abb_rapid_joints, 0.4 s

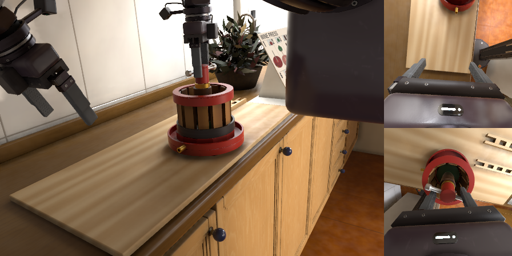R joints 132 44 -126 112 -74 25 -44, 451 -215 217, 0 0 -100, 29 -96 0, 61. L joints 119 57 -115 107 -62 31 -124, 479 172 218, 0 -45 -89, -100 0 0, 110. Torso joints 819. Base. Camera 12 466 360, 54 -76 -35, -83 -56 -7
T_ROB_R: MoveAbsJ [131.8,43.7,-126.2,112.3,-74.3,24.8,-44.5], vmax, fine, tool0;
T_ROB_R: g_MoveTo 60.6;
T_ROB_L: MoveAbsJ [118.8,57.0,-115.4,107.1,-61.9,31.1,-123.5], vmax, fine, tool0;
T_ROB_L: g_MoveTo 110.0;
Set_torso [819.1];
Set_base [0.0,0.0,0.0];

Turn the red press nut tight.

T_ROB_R: MoveAbsJ [131.6,43.7,-125.7,112.5,-74.5,24.3,-41.2], vmax, fine, tool0;
T_ROB_R: g_MoveTo 60.4;
T_ROB_L: MoveAbsJ [118.8,57.0,-115.4,107.1,-61.9,31.1,-123.6], vmax, fine, tool0;
Set_base [0.1,0.1,0.0];
